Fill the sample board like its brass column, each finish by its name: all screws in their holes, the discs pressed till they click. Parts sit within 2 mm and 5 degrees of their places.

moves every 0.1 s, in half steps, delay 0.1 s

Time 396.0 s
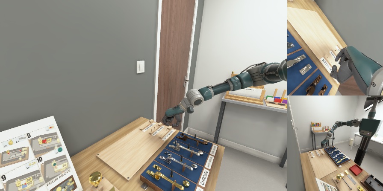C518 R540602423500600508407497537006t517532606i518562607m506544574r490540566l479539559e639524404

R493512555497536497500
R494526549497532500500
R495538541498528501500
R497544525500518500500
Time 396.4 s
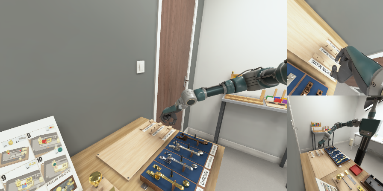C518 R538607434502600504418499558006t517532606i518562607m506544574r490540566l479539559e634531403

R500538510502508499500
R501522502
hold
hold
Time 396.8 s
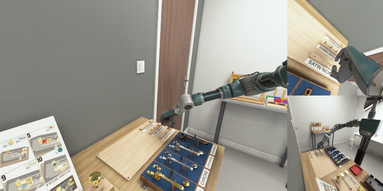C518 R538613436503600505421500561006t517532606i518562607m506544574r490540566l479539559e632535403

R502498496500500500500
hold
R500500497
R500508497
R499518496
R502520496
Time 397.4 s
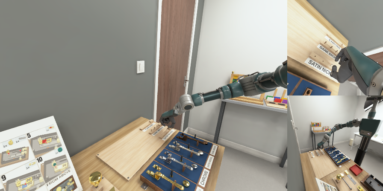C518 R538614436503600505421500561006t517532606i518562607m506544574r490540566l479539559e632536402

R500516497
R500508497
hold
hold
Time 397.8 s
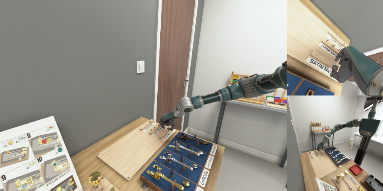C518 R538617435503600504421500561006t517532606i518562607m506544574r490540566l479539559e631537402

R500498497t500503500i500498500
Rt500505500i500496500
Ri500496500
Ri500495500
Ri500495500
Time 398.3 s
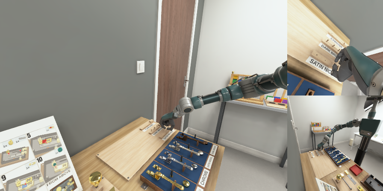C518 R538617435503600505421500561000t517536606i518558608m506544574r490540566l479539559e631537402

Rt500501500i500495500
Rt500502500i500495500
Rt500502500i500496500
Rt500498500i500499500
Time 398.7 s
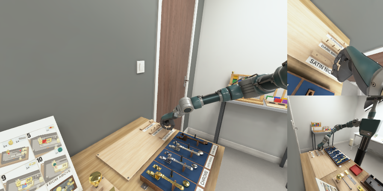C518 R538617435503600505421500561000t517537607i519554609m506544574r490540566l479539559e631537402

Rt501500498i501498498m500500498r500500499l500500499
Rm500500497r500500497l500500498
R500494497t500503499i500497499m500500497l500500497
R500486497m500500497r500500497
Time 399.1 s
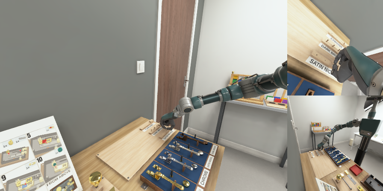C518 R538617435503600504421500561000t518537605i519552607m506544571r490540563l479539557e631537402

Rm500500497r500501498l500501498
R502494496r500501498
hold
hold
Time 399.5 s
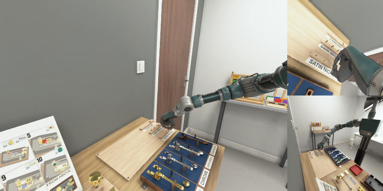C518 R538616435503600505421500561000t517537606i519552608m506544568r490541561l478540555e632536402

R500486497
R501470494
R500454487500506500500
R499448477500512500500
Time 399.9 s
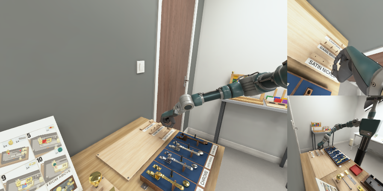C518 R538610435503600504421500562000t517537606i519552608m506544568r490541561l478540555e633534403

R497452458500520500500
R496462441500528500500
R496476431500534500500
R494488430500536500500e481526495
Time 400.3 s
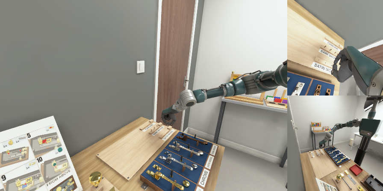C518 R537602424503600504435499576000t517537606i519552608m506544568r490541561l478540555e633534403

R496496429500536500500
R496498431500536500500
R497500430499536498500
R496500429500536497500
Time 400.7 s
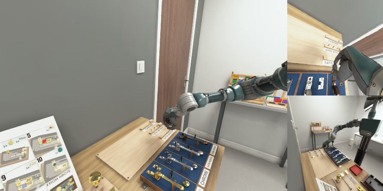C518 R536602410504600502457500590000t517537606i519552608m506544568r490541561l478540555e627543400

R496502431502534499500
R495508437500530500500
R499522457499520498500
R501530479499510498500
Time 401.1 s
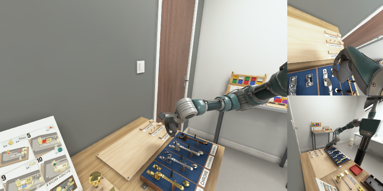C518 R535604398505600501477500597000t517537606i519552608m506544568r490541561l478540555e619554395

R502522493
hold
R500500497
hold
R500500497501500502500
R504508489507500505500
